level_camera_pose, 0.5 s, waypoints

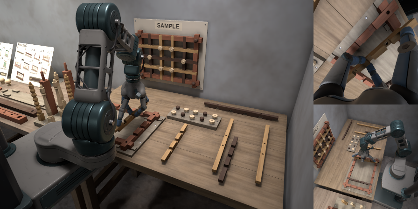R -119 523 872, -6 100 1, -88 -6 47, 9, tips 0 -14 155, 116 0 144, 0 14 156, -117 0 144. Base. Camera 1410, -1 48 87, 100 3 0
R470631468494600501412494547009t500500500i500500500m500500500r500500500 B500500500

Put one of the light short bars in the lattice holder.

R452634478491600502412492547000t500526482i493500505m500459465r507500505
